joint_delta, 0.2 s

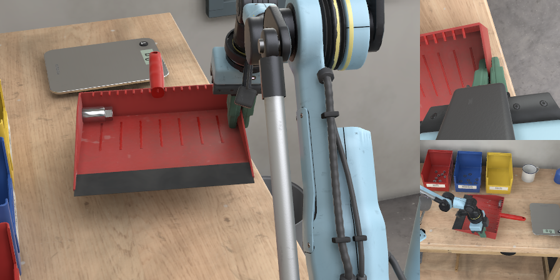R joints 54 40 118 4 75 0, 324 -429 76, 20 -18 -96, -81 -59 -6, 7. Camera -83 372 656, 41 -71 -57, -87 -49 -1

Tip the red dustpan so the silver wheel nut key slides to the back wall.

R543525531603508457493
